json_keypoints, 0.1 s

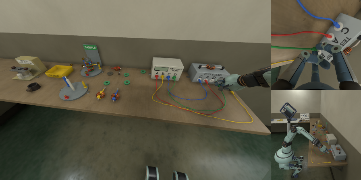R 632 -260 876, 64 1 -77, 77 1 64, 18, tips 0 27 100, 10 2 142, -12 3 143. Base. Camera 101 222 1279, 70 11 -70, 15 -99 0
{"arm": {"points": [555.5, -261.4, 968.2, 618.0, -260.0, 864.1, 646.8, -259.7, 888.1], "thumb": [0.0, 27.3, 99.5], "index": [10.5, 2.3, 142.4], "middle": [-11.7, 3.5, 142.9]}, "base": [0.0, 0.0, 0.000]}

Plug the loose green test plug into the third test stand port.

{"arm": {"points": [569.7, -265.2, 959.2, 639.0, -264.8, 860.6, 656.2, -264.6, 875.2], "thumb": [0.0, 27.2, 99.6], "index": [-3.1, 0.5, 134.8], "middle": [3.1, 1.3, 135.1]}, "base": [-0.1, 0.0, 0.000]}
